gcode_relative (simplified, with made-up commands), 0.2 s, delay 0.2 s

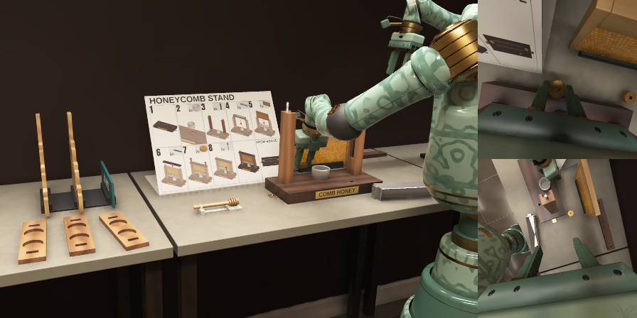R 344 -245 364, 14 19 -97, 80 -60 0, 61. L 553 -46 64, 29 -17 -94, -50 -86 0, 31. Base. Camera -179 1292 509, 57 -77 -28, -80 -60 2

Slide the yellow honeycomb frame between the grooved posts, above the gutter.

T1 G91 G1 X-11.7 Y17.0 Z-43.9 A-4.5 B3.2 C-1.1 S60.6
T2 G91 G1 X-37.2 Y17.2 Z37.9 A0.0 B0.0 C0.0 S21.1
